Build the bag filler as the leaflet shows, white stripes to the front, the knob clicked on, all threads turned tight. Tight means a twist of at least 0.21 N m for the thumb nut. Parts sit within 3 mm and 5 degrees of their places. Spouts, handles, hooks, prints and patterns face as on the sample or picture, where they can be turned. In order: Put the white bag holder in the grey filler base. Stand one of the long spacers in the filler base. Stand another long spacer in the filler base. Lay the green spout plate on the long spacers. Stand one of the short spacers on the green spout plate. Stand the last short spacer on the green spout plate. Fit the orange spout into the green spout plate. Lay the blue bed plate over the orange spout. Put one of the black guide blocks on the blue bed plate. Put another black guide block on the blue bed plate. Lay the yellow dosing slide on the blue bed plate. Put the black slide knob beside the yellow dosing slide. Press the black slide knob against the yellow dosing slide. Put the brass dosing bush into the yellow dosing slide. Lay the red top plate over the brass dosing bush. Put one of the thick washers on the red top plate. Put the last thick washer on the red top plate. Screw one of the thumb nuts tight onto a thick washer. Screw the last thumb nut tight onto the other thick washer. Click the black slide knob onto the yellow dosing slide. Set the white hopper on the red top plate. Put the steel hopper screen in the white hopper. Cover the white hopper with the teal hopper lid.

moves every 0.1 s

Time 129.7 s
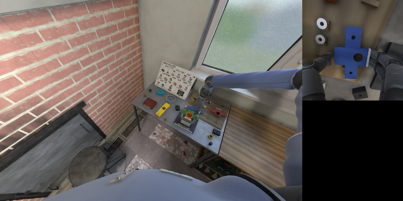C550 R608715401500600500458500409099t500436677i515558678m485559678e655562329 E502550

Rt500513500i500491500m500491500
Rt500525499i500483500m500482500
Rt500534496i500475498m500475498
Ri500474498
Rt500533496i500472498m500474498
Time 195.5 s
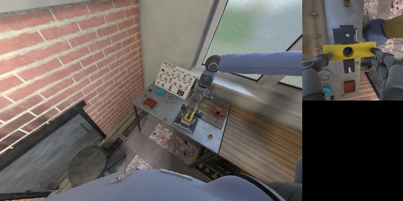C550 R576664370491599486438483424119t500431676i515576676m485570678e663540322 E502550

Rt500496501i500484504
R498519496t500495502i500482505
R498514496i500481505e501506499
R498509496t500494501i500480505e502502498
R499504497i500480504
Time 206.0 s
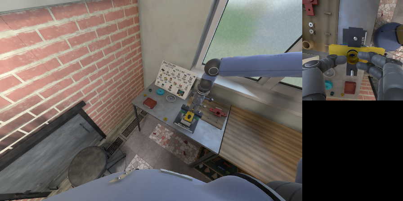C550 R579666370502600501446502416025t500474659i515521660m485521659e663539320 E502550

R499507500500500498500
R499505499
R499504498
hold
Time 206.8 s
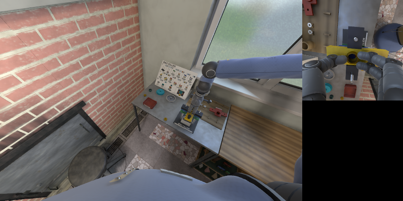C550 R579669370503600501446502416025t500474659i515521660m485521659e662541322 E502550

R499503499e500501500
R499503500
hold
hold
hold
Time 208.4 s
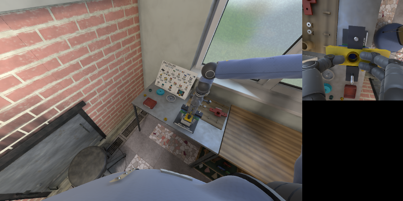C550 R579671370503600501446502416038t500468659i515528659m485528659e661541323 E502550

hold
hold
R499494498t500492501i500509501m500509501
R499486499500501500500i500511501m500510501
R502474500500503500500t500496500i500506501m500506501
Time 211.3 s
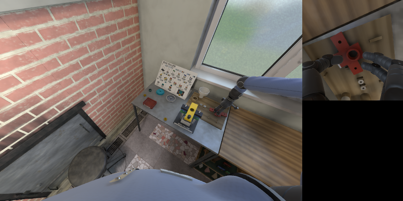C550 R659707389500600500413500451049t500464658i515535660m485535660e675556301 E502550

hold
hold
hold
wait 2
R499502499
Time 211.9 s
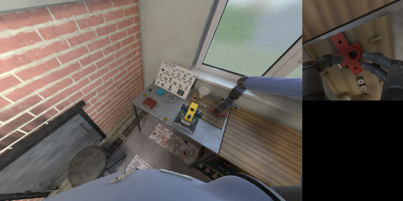C550 R659707389500600500413500451049t500464658i515535660m485535660e676557301 E502550

R499506499t500500501
R498510498t500502501i500498500m500498500
R499511498499500500500t500502500
R499510498t500502500
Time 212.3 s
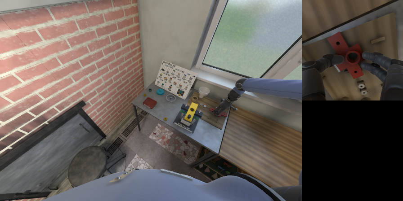C550 R659711389500600500413500451046t500465659i515534660m485533660e675559303 E502550

R498506500t500505498i500496498m500496499
R498502499t500499500i500499499m500499500
Rt500499500m500501501
Rt500504501i500497501m500497501
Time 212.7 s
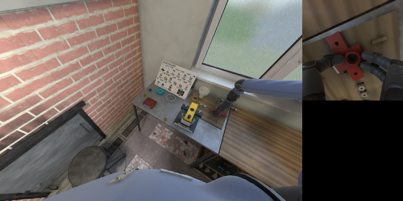C550 R659713389500600499413500451044t500466659i515532659m485532660e674560303 E502550

Rt500506500i500496501m500495500
Rt500506500m500495500
Rt500499500i500495500m500495500
Rt500499499i500499499m500499499
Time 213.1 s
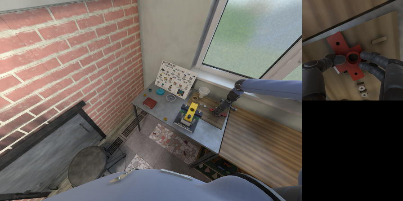C550 R659713389500600499413500451035t500471659i515529660m485528660e674560304 E502550

Rt500502499i500498499m500498499
R500499499t500503498
Rt500504499i500498500
hold
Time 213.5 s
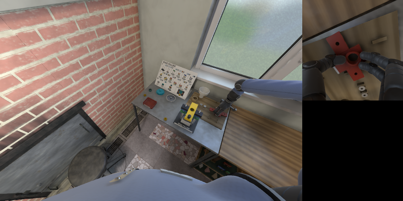C550 R659713389500600499413500451035t500471658i515528660m485527660e674560304 E502550

Ri500498499m500498499
Ri500497499m500497499
R499497499
R499492499
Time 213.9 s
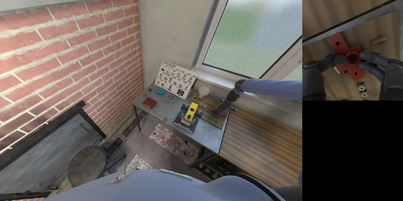C550 R659713389500600499413500451034t500471658i515527660m485527660e674560303 E502550

R499485499500498500500
R499475499500490500500
R498466499500481500500t500504498i500497499m500497499e503483495
R496458499500473500500
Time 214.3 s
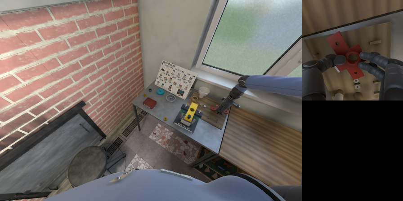C550 R659703389500600500423500436034t500471659i515527660m485527660e676555300 E502550

R493453498500468500500t500505498i500496499m500496499e506486489
R489453497500465500500t500506498
R485456496500464500500i500495498m500495498
R479459496500464500500t500507497i500494498m500494498
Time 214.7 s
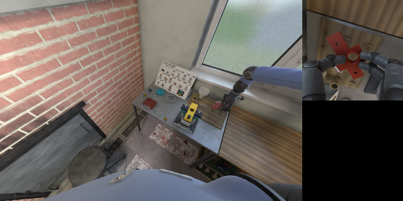C550 R654685388500600501465500406033t500471659i515527660m485527660e679549295 E502550

R476463495499465499500
R471466494499465499500e499483501
R467468493499465500500e497484504
R462472491499465500500e498486503
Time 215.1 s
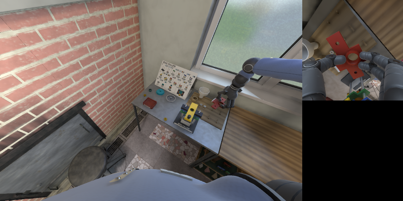C550 R642671385500600500517500401033t500471659i515527660m485527660e679541294 E502550

R459475490499465500500e495488508
R455478490500466500500e493488511
R452480490500466500500
R451480490499465500500
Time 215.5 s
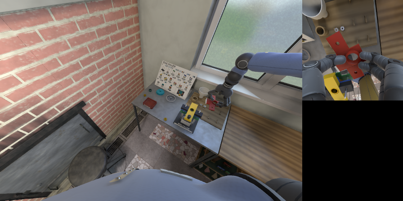C550 R625663382501600501558500419033t500471659i515527660m485527660e677535297 E502550

R452481489499465501500
R451480489499465501500e489486516
R451481489499465500500
R452482490500466500500
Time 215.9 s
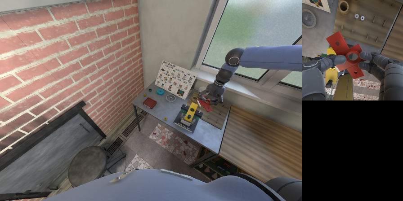C550 R605655378501600500591499459033t500471659i515527660m485527660e672529305 E502550

R454485490500466501500
R457489490499465501500e485490520
R461493491499466500500e484490521
R467500493500468500500e485495519
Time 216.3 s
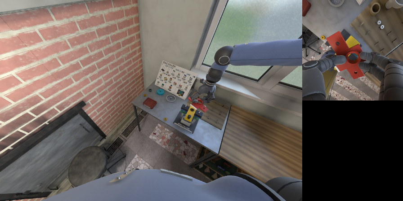C550 R586651374501600500599499515033t500471659i515527660m485527660e665524314 E502550

R474506494500471500500
R485510495500478501500
R494511497500486501500
hold
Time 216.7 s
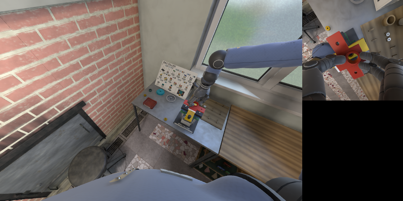C550 R581656373500600500591500542033t500471659i515527660m485527660e662525318 E502550

R499500499500498500500
R498498499500500500500
hold
hold
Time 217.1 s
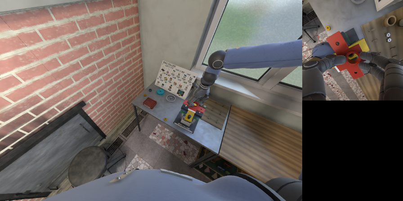C550 R581656373500600500590500543033t500471659i515527660m485527660e662525319 E502550

hold
hold
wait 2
R499503499498500500500
R499507499496500500500
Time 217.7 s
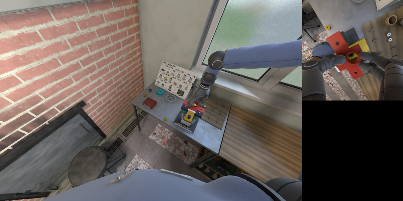C550 R581657373500600498590501543033t500471659i515527660m485527660e662525319 E502550

R499508499496500500500
R499506499
R499505498
R499504498
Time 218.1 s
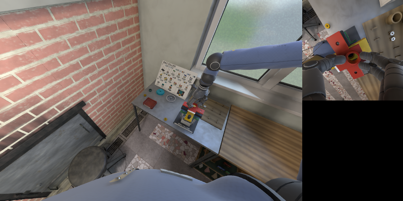C550 R581661373500600496590502543033t500471659i515527660m485527660e660527321 E502550

hold
hold
hold
R499503499
R499508499
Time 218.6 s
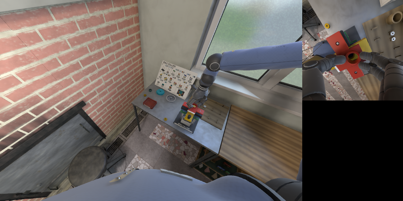C550 R581662373500600496590502543033t500471659i515527660m485527660e660528322 E502550

R499510499
R499508499e499504502
R498506499
R498504500t500508497m500493497
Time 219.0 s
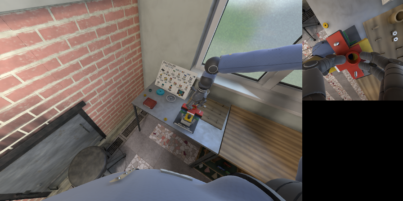C550 R581666373500600496590502543033t500471659i515527660m485527660e660530323 E502550

hold
R499499499
hold
hold
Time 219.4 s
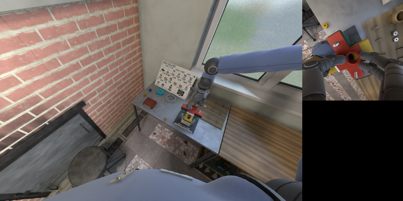C550 R581667373500600496590502543033t500471659i515527660m485527660e660530323 E502550

R499500499
R499502499
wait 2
Rt500506497i500495498m500495498
Rt500502499i500498499m500498499
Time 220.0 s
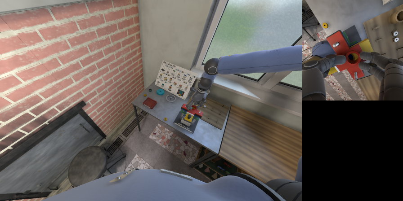C550 R581668373500600496590502543033t500471659i515527660m485527660e660531323 E502550

Rt500499500i500501500m500501500
Rt500498500i500502500m500502500
Rt500496500i500504500m500504500
Rt500495500i500505500m500505500
hold
Rm500503500
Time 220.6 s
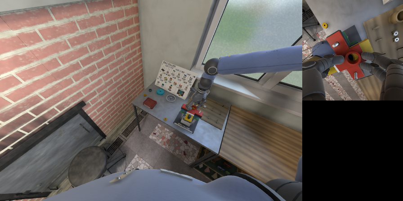C550 R581668373500600496590502543044t500466659i515532660m485532660e659531323 E502550

hold
hold
R499492499
R500485500500502500500t500502500i500496500m500496500
R506480504500511500500t500509500i500495500m500495500
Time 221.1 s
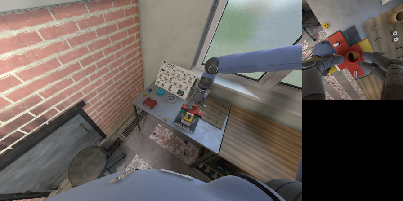C550 R581665373500600496591502542044t500466659i515532660m485532660e660530322 E502550

R514481509500520499500t500507500i500495500m500495500
R521489514500528499500i500495500m500495500e507498490
R524499517500533499500t500502500i500495500m500495500
R525506519501535498500t500502500
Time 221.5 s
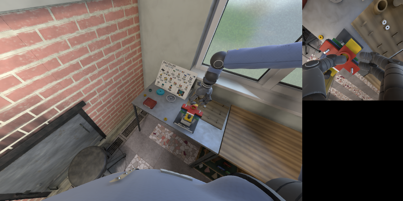C550 R588661377499600496599501512032t500473659i515526660m485527660e663528318 E502550

R525510518501536498500t500499500i500499500m500499500
R525513517501535498500t500500499i500498499m500498499
R525514518501535499500t500501500i500499500m500499500e504512497
R525514518501535499500t500502499i500498499m500498499e503512498
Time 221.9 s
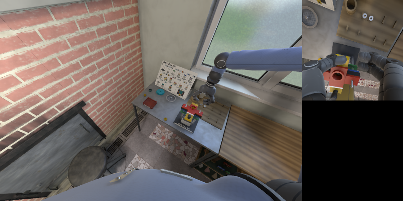C550 R599665385499600497592499461028t500473658i515523660m485524660e665534316 E502550

R525515517501535498500t500505498i500496499m500496499
R525516518501535498500t500501500i500501500m500500501
R525516518502535499500m500501501
R525516517502535499500
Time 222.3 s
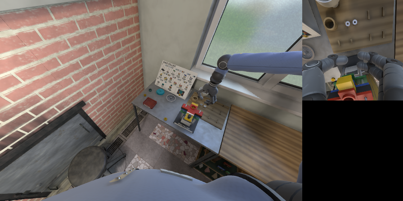C550 R611673394500600497555498416024t500476658i515522659m485522660e666539316 E502550

R525517517501535499500e499515503
R525519518501536499500e499515504
R525520518502535499500e497518504
R525524517501535499500
